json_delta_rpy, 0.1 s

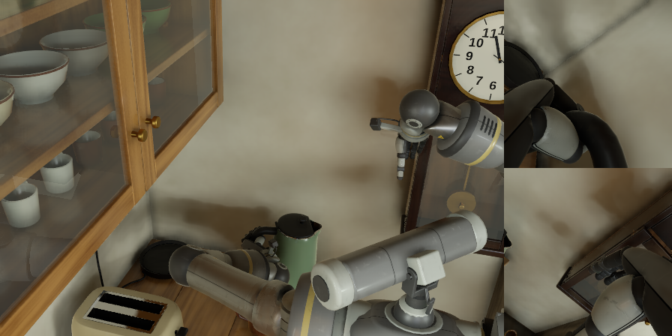R 430 54 588, 0 0 -100, 100 0 0, 81, tips 13 -10 103, 18 89 104, 3 90 105, -11 90 102, -24 88 86. L 622 432 200, 99 2 10, 1 -99 15, 0, tips 7 -37 101, 17 -31 101, 2 -42 106, -11 -37 101, -23 -60 92. Camera -676 90 1177, 84 23 -49, 27 -96 1

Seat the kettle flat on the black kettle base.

{}
